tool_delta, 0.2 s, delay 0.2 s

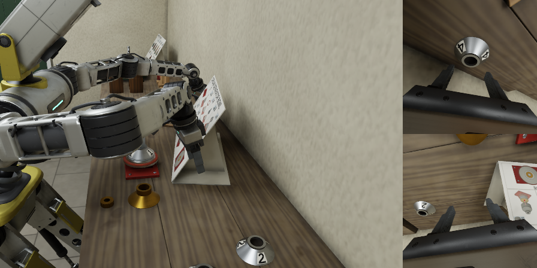R 11 426 760, 28 96 10, -33 0 94, 72. L 49 496 1424, 35 90 27, -61 0 80, 71. Base. Camera 561, 3 41 91, 100 -6 0

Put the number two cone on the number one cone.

R470409529502501506500 L500500500500500500500 B500500500
